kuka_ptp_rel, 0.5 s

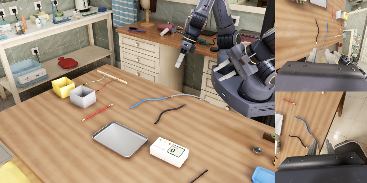R joints -38 27 8 101 -40 48 93, 442 53 132, 42 13 -90, -38 -87 -31, 30. L joints 10 -10 -25 100 26 72 -12, 374 362 229, 51 -49 -70, 34 -63 69, 30. Torso joints 466. Camera 781 1156 668, -10 -85 -51, -99 14 -3

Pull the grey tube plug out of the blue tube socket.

R: PTP_REL {A1 -1.01, A2 12.04, A3 3.95, A4 -7.31, A5 -7.35, A6 0.86, A7 -23.96}
L: PTP_REL {A1 -4.97, A2 5.74, A3 4.00, A4 -6.24, A5 -10.84, A6 2.49, A7 -20.31}
